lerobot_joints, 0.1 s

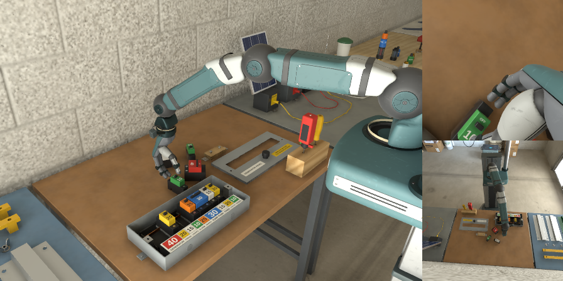R joints -11 82 46 52 12, 662 135 870, -60 2 -80, 80 -2 -60, 56, tips 15 11 124, 21 82 125, 4 82 125. Torso joints 799. Base. Camera -67 855 1588, 53 -68 -50, -78 -62 2
{"j1.pos": -10.6, "j2.pos": 82.1, "j3.pos": 45.6, "j4.pos": 52.0, "j5.pos": 12.1, "grip.pos": 58, "thumb_x.pos": 14.8, "thumb_y.pos": 11.1, "thumb_z.pos": 124.3, "index_x.pos": 21.4, "index_y.pos": 82.0, "index_z.pos": 125.2, "middle_x.pos": 4.2, "middle_y.pos": 82.0, "middle_z.pos": 125.3, "t1.pos": 799.0, "forward.pos": 0.0, "left.pos": 0.0, "turn_left.pos": 0.0}

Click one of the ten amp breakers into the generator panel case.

{"j1.pos": -10.7, "j2.pos": 71.8, "j3.pos": 63.3, "j4.pos": 37.5, "j5.pos": 13.0, "grip.pos": 60, "thumb_x.pos": 15.0, "thumb_y.pos": 10.4, "thumb_z.pos": 124.3, "index_x.pos": 21.3, "index_y.pos": 82.4, "index_z.pos": 125.2, "middle_x.pos": 4.2, "middle_y.pos": 82.5, "middle_z.pos": 125.3, "t1.pos": 799.0, "forward.pos": 0.1, "left.pos": 0.0, "turn_left.pos": 0.0}
